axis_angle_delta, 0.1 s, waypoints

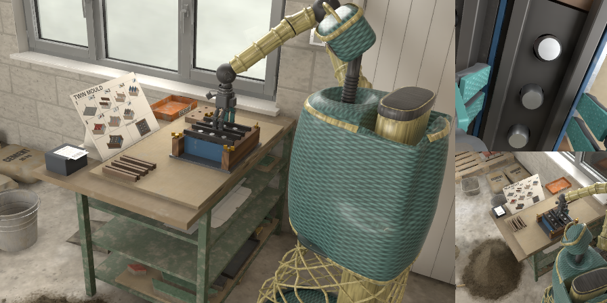R 671 -180 870, 0 0 -100, 20 -98 0, 96. Base. Camera -481 1338 1654, 54 -72 -43, -79 -61 5

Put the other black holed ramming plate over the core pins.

position: -0.1 -0.1 4.0; rotation: 0.57 -0.62 -0.54 0.2
base: 0.0 0.0 0.0
